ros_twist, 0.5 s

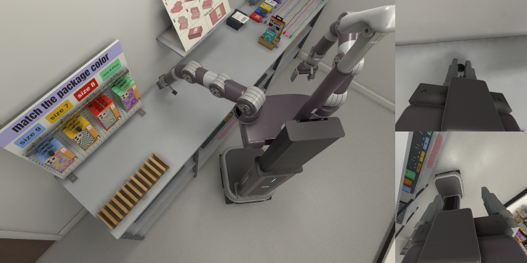R 346 -228 215, 0 0 -100, 0 -100 0, 94. L 494 609 42, 48 18 -86, 47 -88 8, 18. Base. Camera -502 507 1435, 41 -6 -91, -10 -99 2

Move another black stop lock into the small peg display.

right_twist: {linear: {x: -0.001, y: 0.001, z: 0.000}, angular: {x: 0.00, y: 0.00, z: 0.00}}
right_gripper: {position: 0.094}
left_twist: {linear: {x: -0.226, y: 0.085, z: 0.062}, angular: {x: -0.26, y: -0.67, z: -0.06}}
left_gripper: {position: 0.000}
cmd_vel: {linear: {x: 0.000, y: 0.000}, angular: {z: 0.000}}
